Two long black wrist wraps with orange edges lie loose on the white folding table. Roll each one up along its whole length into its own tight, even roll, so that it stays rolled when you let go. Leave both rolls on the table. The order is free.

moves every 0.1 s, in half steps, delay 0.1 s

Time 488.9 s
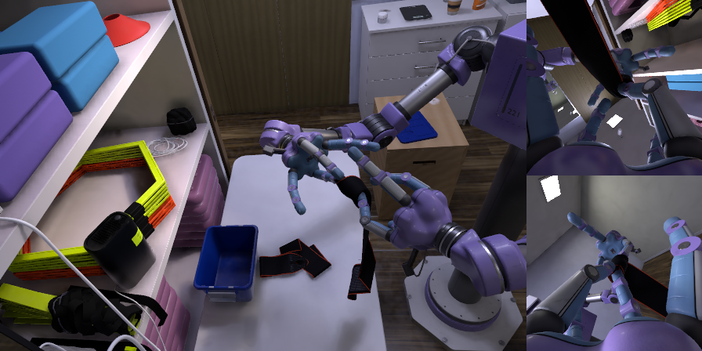C544 R522643400553486417525597500000t500489682i616500677m500507682r385500677 L537643387446514583424534445026t500523678i646500657m500477678r356500660

hold
Lt500499501
hold
hold
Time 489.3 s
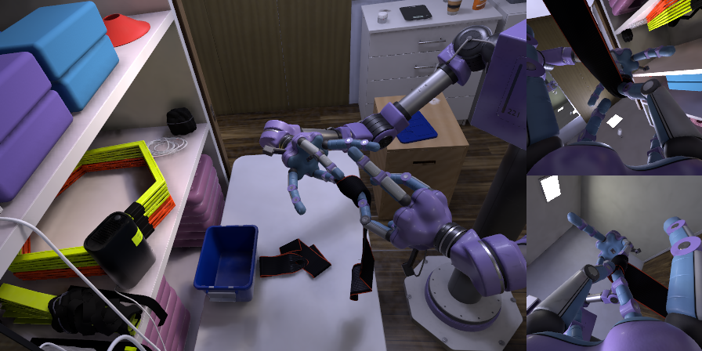C544 R522643400553486417525597500000t500489682i616500677m500507682r385500677 L537643387446514583424534445026t500523679i646500657m500477678r356500660

hold
hold
Lt500500499
hold
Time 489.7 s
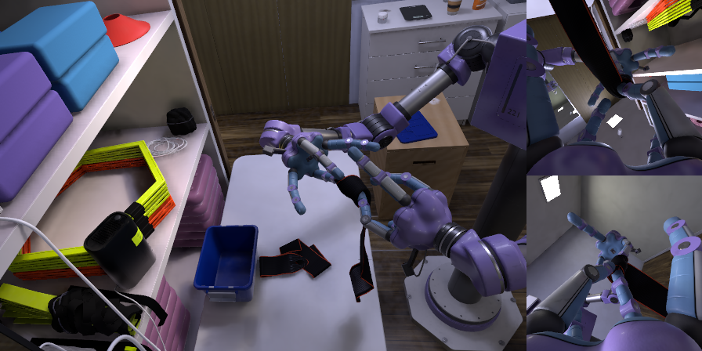C544 R522643400553486417525597500000t500489682i616500677m500507682r385500677 L537643387446514583424534445025t500522679i646500657m500477678r356500660

Lt500501499
hold
hold
hold
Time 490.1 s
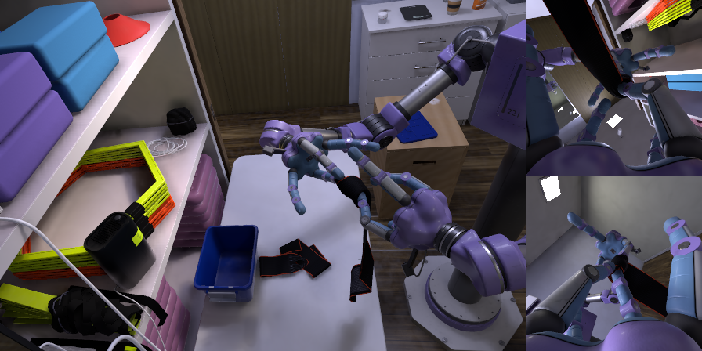C544 R522643400553486417525597500000t500489682i616500677m500507682r385500677 L537643387446514583424534445026t500523678i646500657m500477678r356500660

Lt500500501
hold
hold
Lt500499500
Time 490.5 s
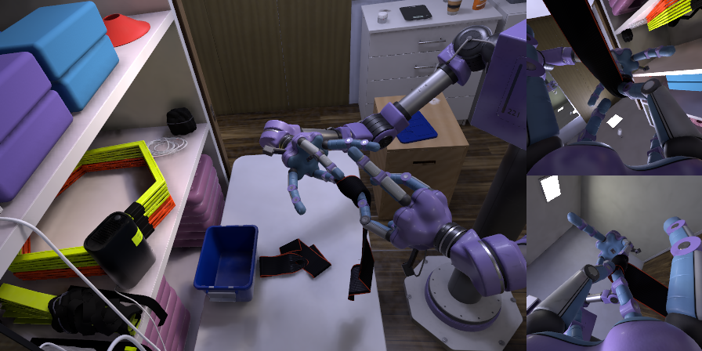C544 R522643400553486417525597500000t500489682i616500677m500507682r385500677 L537643387446514583424534445026t500523679i646500657m500477678r356500660

hold
hold
hold
hold
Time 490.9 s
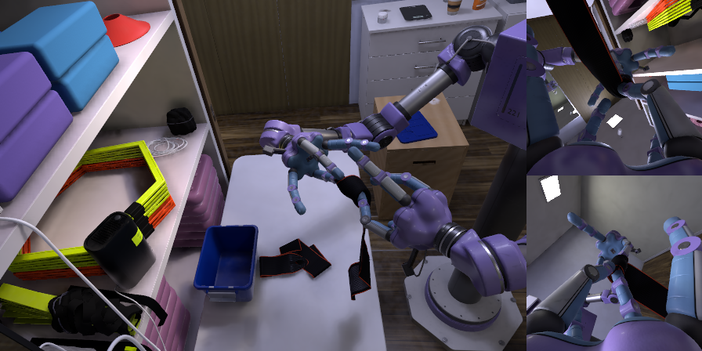C544 R522643400553486417525597500000t500489682i616500677m500507682r385500677 L537643387446514583424534445026t500523679i646500657m500477678r356500660

hold
hold
hold
hold
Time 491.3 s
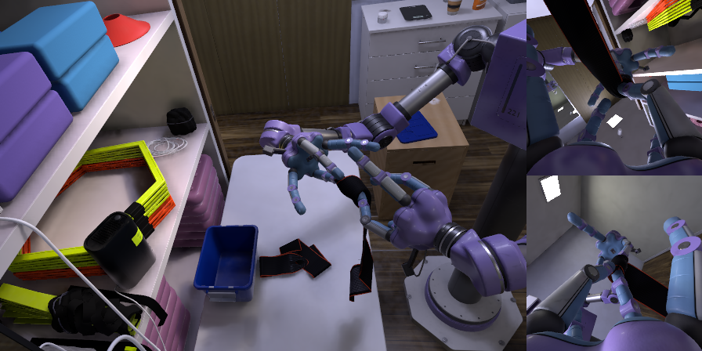C544 R522643400553486417525597500000t500489682i616500677m500507682r385500677 L537643387446514583424534445025t500523679i646500657m500477678r356500660

hold
hold
Lt500500499
hold
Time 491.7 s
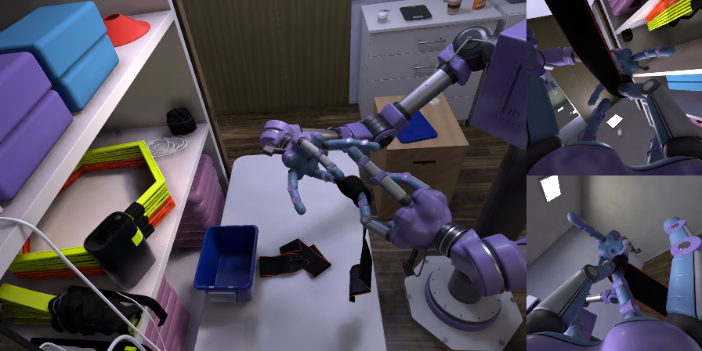C544 R522643400553486417525597500000t500489682i616500677m500507682r385500677 L537643387446514583424534445025t500523679i646500657m500477678r356500660

hold
hold
hold
Lt500500501
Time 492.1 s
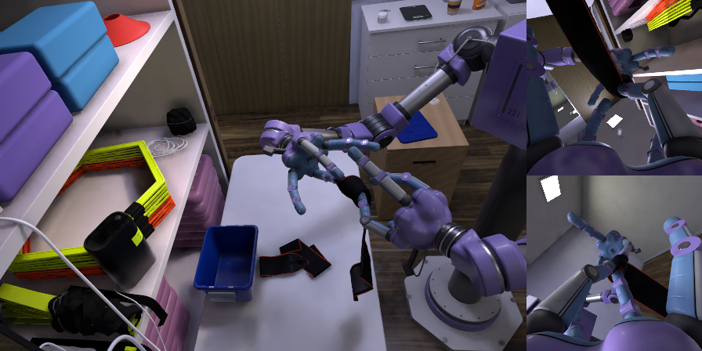C544 R522643400553486417525597500000t500489682i616500677m500507682r385500677 L537643387446514583424534445026t500523678i646500657m500477678r356500660

hold
hold
hold
hold
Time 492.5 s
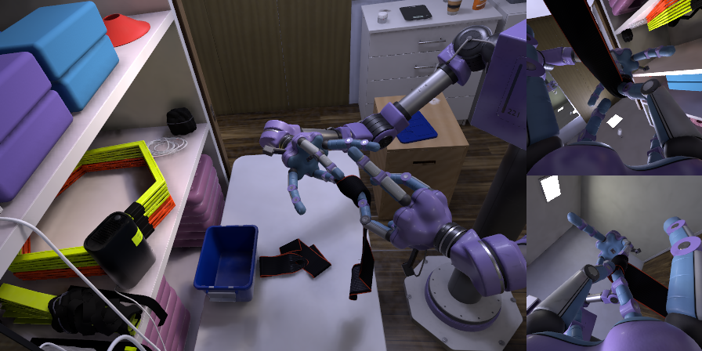C544 R522643400553486417525597500000t500489682i616500677m500507682r385500677 L537643387446514583424534445026t500523679i646500657m500477678r356500660

hold
hold
hold
hold
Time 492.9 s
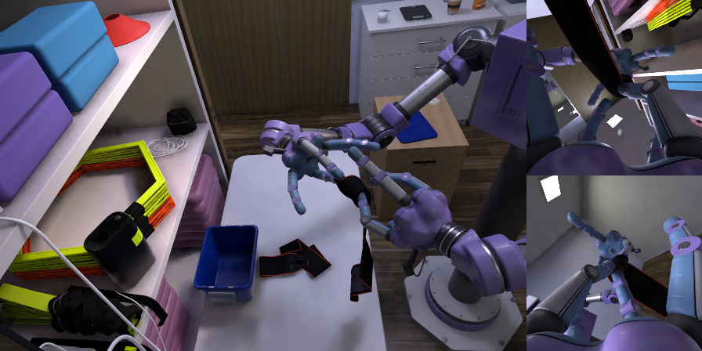C544 R522643400553486417525597500000t500489682i616500677m500507682r385500677 L537643387446514583424534445026t500523679i646500657m500477678r356500660

hold
Lt500500499
hold
hold
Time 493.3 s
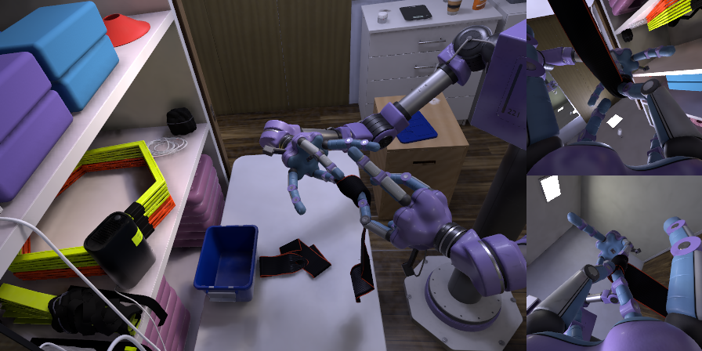C544 R522643400553486417525597500000t500489682i616500677m500507682r385500677 L537643387446514583424534445026t500523679i646500657m500477678r356500660

L500500498
L502500496
L505500492
L505500490
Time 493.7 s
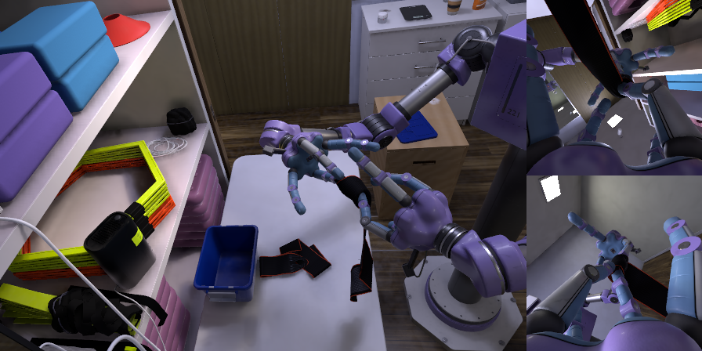C544 R522643400553486417525597500000t500489682i616500677m500507682r385500677 L538643387446514583424534445026t500523678i646500657m500477678r356500660

L505500490t500500501
L505500492
L506500494
hold
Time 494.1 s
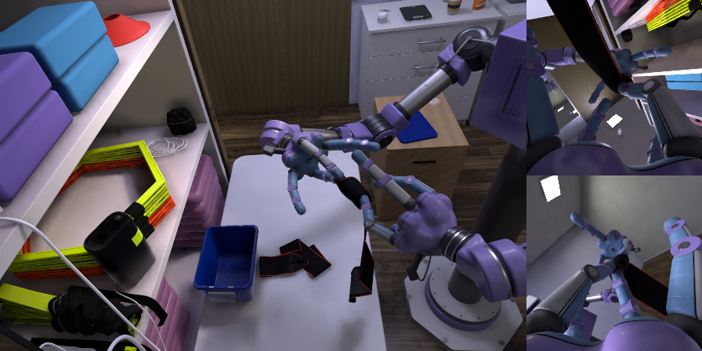C544 R522643400553486417525597500000t500489682i616500677m500507682r385500677 L539643385446514583424534445026t500523679i646500657m500477678r356500660

hold
hold
hold
hold
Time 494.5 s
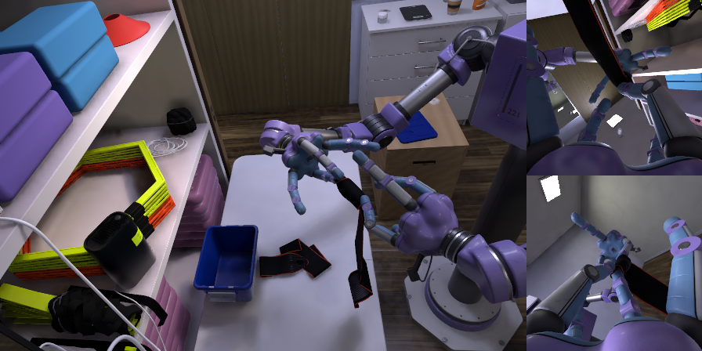C544 R522643400553486417525597500000t500489682i616500677m500507682r385500677 L539643384446514583424534445026t500523679i646500657m500477678r356500660

Lt500499499
hold
hold
hold
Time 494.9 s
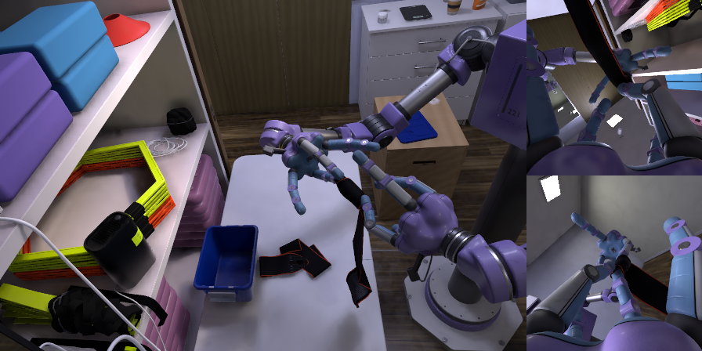C544 R522643400553486417525597500000t500489682i616500677m500507682r385500677 L539643384446514583424534445025t500522679i646500657m500477678r356500660

hold
hold
Lt500501500
hold
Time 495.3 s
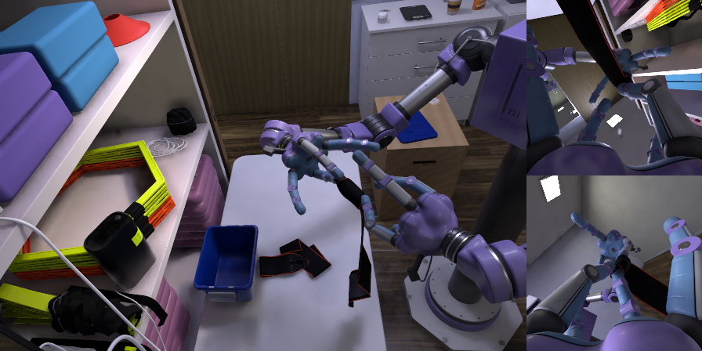C544 R522643400553486417525597500000t500489682i616500677m500507682r385500677 L539643384446514583424534445025t500522678i646500657m500477678r356500660

hold
hold
Lt500500501
hold
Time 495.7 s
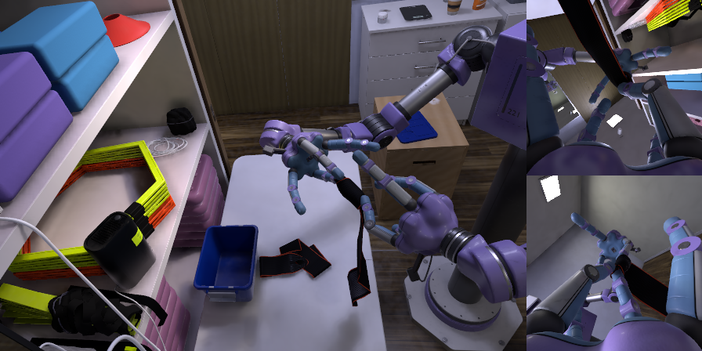C544 R522643400553486417525597500000t500489682i616500677m500507682r385500677 L539643384446514583424534445026t500523679i646500657m500477678r356500660

hold
Lt500499500
hold
hold
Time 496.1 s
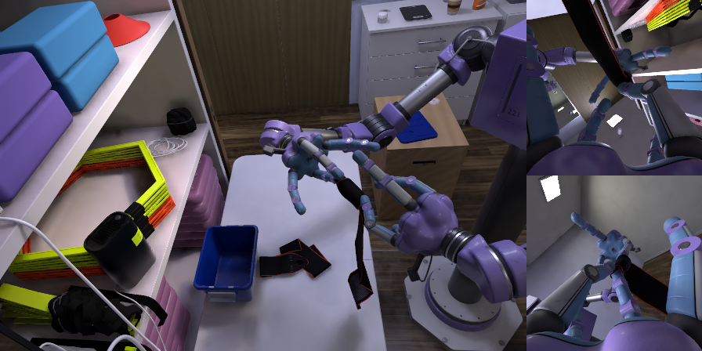C544 R522643400553486417525597500000t500489682i616500677m500507682r385500677 L539643384446514583424534445026t500523679i646500657m500477678r356500660

hold
Lt500500499
hold
hold
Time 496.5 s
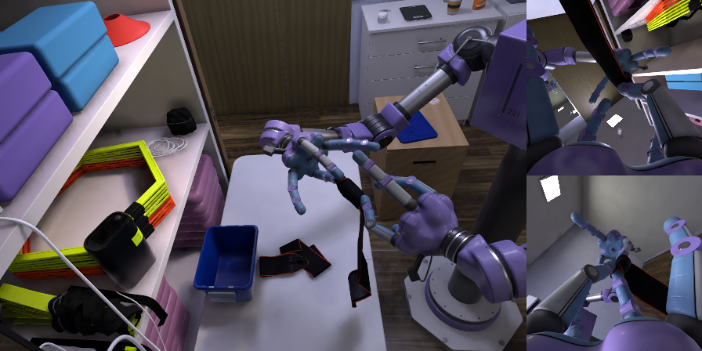C544 R522643400553486417525597500000t500489682i616500677m500507682r385500677 L539643384446514583424534445026t500523679i646500657m500477678r356500660

hold
hold
hold
hold
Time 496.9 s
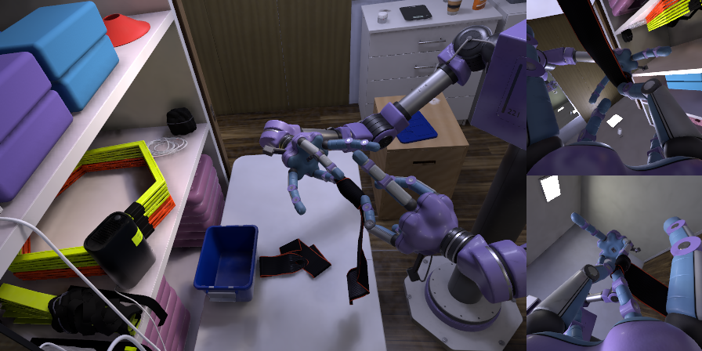C544 R522643400553486417525597500000t500489682i616500677m500507682r385500677 L539643384446514583424534445026t500523678i646500657m500477678r356500660

hold
hold
hold
Lt500500501
